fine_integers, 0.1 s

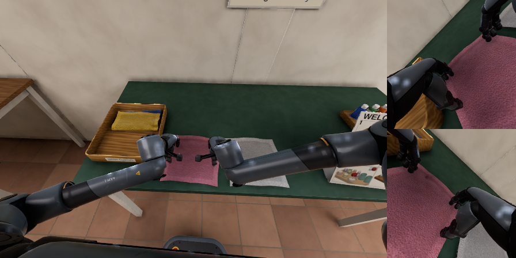R 479 -56 40, 1 0 -100, 100 7 1, 67, tips 16 5 124, 27 88 125, 6 88 125, -16 89 121. L 479 124 39, 0 0 -100, -99 14 0, 67, tips 16 -5 124, 27 -88 124, 6 -89 124, -16 -89 121. Base. Head 4 50. Camera 127 5 629, 64 5 -77, 7 -100 0
47891,-5594,4020,21379,22920,196,6695,1631,495,12396,2734,8831,12494,560,8848,12456,-1632,8859,12109,47937,12433,3863,-20621,23666,-46,6732,1641,-462,12351,2735,-8819,12444,560,-8869,12441,-1633,-8871,12127,0,0,0,715,8733

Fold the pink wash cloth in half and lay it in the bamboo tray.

47904,-5591,3106,21379,22927,197,6667,1644,501,12399,2736,8795,12491,560,8815,12457,-1636,8800,12125,48049,12442,3049,-20627,23667,-45,6759,1649,-439,12348,2761,-8836,12444,560,-8887,12443,-1662,-8887,12128,-1,0,1,730,8726
